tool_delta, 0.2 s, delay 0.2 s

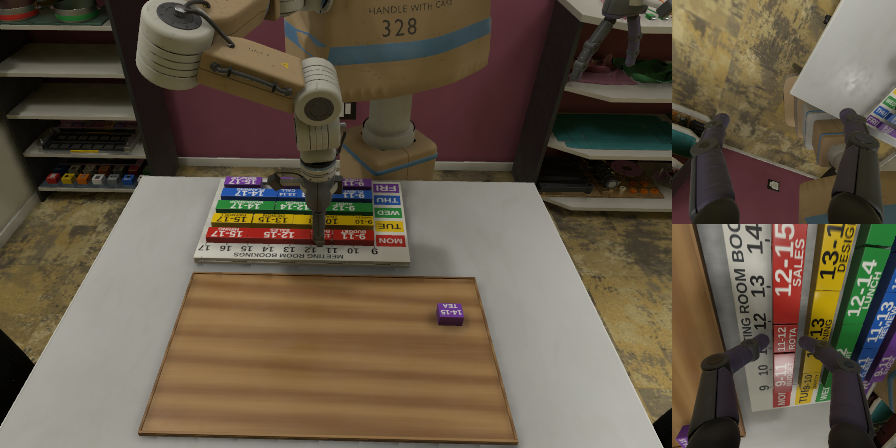R -26 616 745, 0 99 15, 3 -15 99, 34, tips 0 -26 146, 0 25 146. L 502 370 929, 0 100 0, -88 0 -48, 126, tips 0 75 146, 0 -74 147. Base. Camera 661, 0 63 78, 100 0 0

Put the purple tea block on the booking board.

R466474480502500500503t500498500i500500500 L500500500 B500500500
